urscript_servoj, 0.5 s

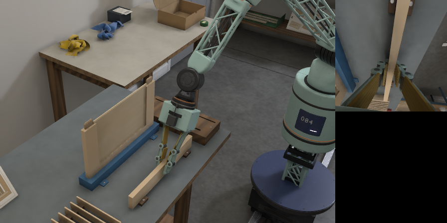R joints 27 46 102 57 14 -80, 882 -361 42, 45 0 -89, 0 100 0, 17. Torso joints 67. Base. Camera 1771 169 1037, -70 -41 -58, -54 84 5
servoj([0.4765, 0.7965, 1.7795, 0.9901, 0.2519, -1.4027])
rq_move(230)
set_torso([0.067])
set_base([0.000, 0.000, 0.0000])

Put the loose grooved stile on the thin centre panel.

servoj([0.4844, 0.7248, 1.7535, 0.7372, 0.3196, -1.1460])
rq_move(254)
